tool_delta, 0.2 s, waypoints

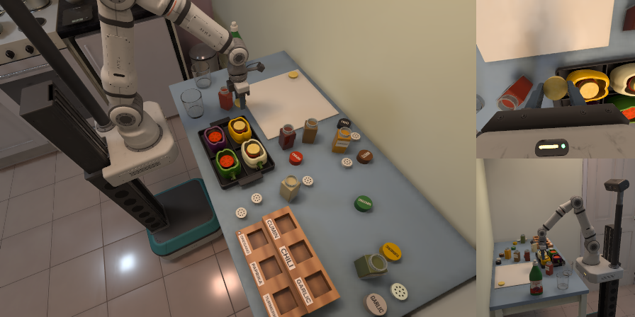R -37 675 741, 0 100 1, 34 1 -94, 46. Base. Camera 787, -6 83 56, 100 7 0

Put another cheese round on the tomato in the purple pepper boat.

R426558500500499498499 B500500500
